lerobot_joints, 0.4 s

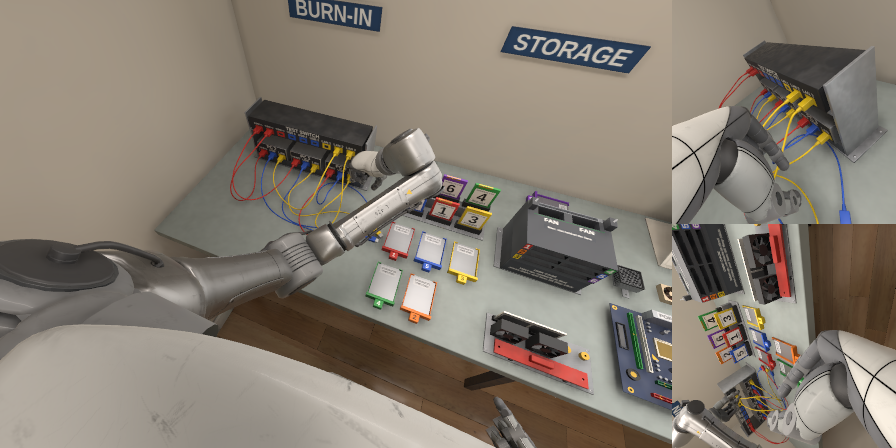R joints -62 18 4 143 95 -39 74, 230 -225 199, 62 71 32, 49 -4 -87, 9, tips 16 33 135, 16 68 135, 7 47 80, -11 44 71. L joints 35 1 -27 80 -22 -113 102, 665 150 163, 14 -3 -99, -25 -97 -1, 14, tips 15 -29 134, 16 -72 135, 7 -47 78, -11 -43 71. Torso joints 902. Base. Head 22 55. Camera 119 25 746, 53 22 -82, 38 -93 0
{"right_j1.pos": -62.0, "right_j2.pos": 17.5, "right_j3.pos": 3.7, "right_j4.pos": 143.0, "right_j5.pos": 95.5, "right_j6.pos": -39.1, "right_j7.pos": 74.1, "right_grip.pos": 8, "right_thumb_x.pos": 15.6, "right_thumb_y.pos": 32.6, "right_thumb_z.pos": 134.5, "right_index_x.pos": 16.4, "right_index_y.pos": 68.2, "right_index_z.pos": 135.3, "right_middle_x.pos": 7.2, "right_middle_y.pos": 46.7, "right_middle_z.pos": 80.1, "right_ring_x.pos": -10.7, "right_ring_y.pos": 43.8, "right_ring_z.pos": 70.9, "left_j1.pos": 35.3, "left_j2.pos": 0.8, "left_j3.pos": -27.1, "left_j4.pos": 80.3, "left_j5.pos": -21.7, "left_j6.pos": -113.0, "left_j7.pos": 102.4, "left_grip.pos": 13, "left_thumb_x.pos": 15.1, "left_thumb_y.pos": -29.4, "left_thumb_z.pos": 133.7, "left_index_x.pos": 16.4, "left_index_y.pos": -72.4, "left_index_z.pos": 135.2, "left_middle_x.pos": 6.7, "left_middle_y.pos": -46.6, "left_middle_z.pos": 78.5, "left_ring_x.pos": -10.9, "left_ring_y.pos": -43.5, "left_ring_z.pos": 71.0, "t1.pos": 902.2, "forward.pos": 0.0, "left.pos": 0.0, "turn_left.pos": 0.0, "pan.pos": 22.0, "tilt.pos": 54.9}

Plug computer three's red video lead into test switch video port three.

{"right_j1.pos": -61.9, "right_j2.pos": 17.5, "right_j3.pos": 3.6, "right_j4.pos": 142.9, "right_j5.pos": 95.4, "right_j6.pos": -39.1, "right_j7.pos": 74.2, "right_grip.pos": 8, "right_thumb_x.pos": 15.4, "right_thumb_y.pos": 32.4, "right_thumb_z.pos": 133.9, "right_index_x.pos": 16.4, "right_index_y.pos": 68.0, "right_index_z.pos": 135.3, "right_middle_x.pos": 7.1, "right_middle_y.pos": 46.8, "right_middle_z.pos": 80.2, "right_ring_x.pos": -10.7, "right_ring_y.pos": 43.9, "right_ring_z.pos": 70.6, "left_j1.pos": 28.2, "left_j2.pos": 1.8, "left_j3.pos": -34.9, "left_j4.pos": 79.5, "left_j5.pos": -20.1, "left_j6.pos": -100.8, "left_j7.pos": 101.5, "left_grip.pos": 14, "left_thumb_x.pos": 15.0, "left_thumb_y.pos": -29.8, "left_thumb_z.pos": 133.7, "left_index_x.pos": 16.3, "left_index_y.pos": -72.1, "left_index_z.pos": 135.2, "left_middle_x.pos": 6.6, "left_middle_y.pos": -47.1, "left_middle_z.pos": 79.9, "left_ring_x.pos": -10.9, "left_ring_y.pos": -43.1, "left_ring_z.pos": 70.6, "t1.pos": 902.6, "forward.pos": 0.2, "left.pos": 0.0, "turn_left.pos": 0.0, "pan.pos": 22.0, "tilt.pos": 54.9}
